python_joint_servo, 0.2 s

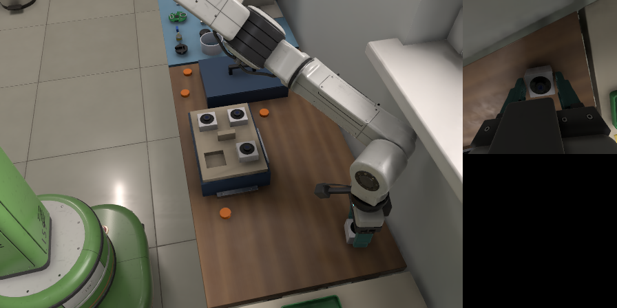R joints 1 43 72 56 -39 -74 -40, 756 -322 28, 7 -2 -100, -26 -96 0, 57. Torso joints 598. Base. Camera 404 -672 832, 13 61 -78, 97 -24 -2
arm.servo_j([0.016, 0.755, 1.250, 0.978, -0.684, -1.288, -0.703])
arm.gripper.move(0.057)
torso.move(0.598)
base.move(0.000, 0.000, 0.000)

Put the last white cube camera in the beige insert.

arm.servo_j([0.016, 0.755, 1.251, 0.980, -0.683, -1.289, -0.705])
arm.gripper.move(0.020)
